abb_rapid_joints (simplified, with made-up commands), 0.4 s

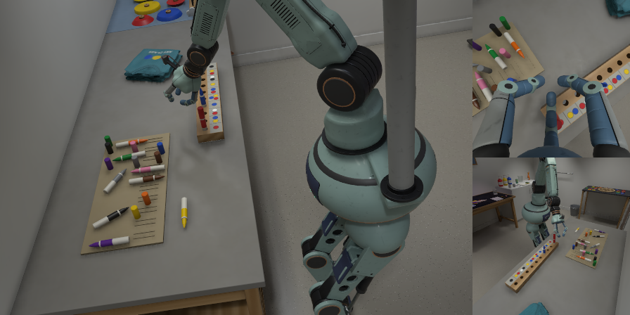R joints 38 31 117 -14 -11 130, 453 -363 942, 48 -38 -79, -81 -53 -24, 25, tips 0 -21 146, 17 10 146, -18 11 146. Torso joints 300. Base. Camera 222 915 1720, 5 -77 -64, -99 5 -13
MoveAbsJ [37.6,30.7,117.2,-13.6,-10.8,129.6], v10, fine, tool0;
g_MoveTo 25.2;
Set_thumb [0.0,-20.5,146.0];
Set_index [17.4,10.5,146.0];
Set_middle [-18.1,10.6,145.9];
Set_torso [300.0];
Set_base [0.0,0.0,0.0];

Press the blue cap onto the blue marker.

MoveAbsJ [27.4,40.3,94.5,-1.7,24.1,113.1], v300, fine, tool0;
g_MoveTo 28.2;
Set_thumb [0.0,-23.1,146.1];
Set_index [19.3,10.9,146.2];
Set_middle [-18.9,11.0,147.1];
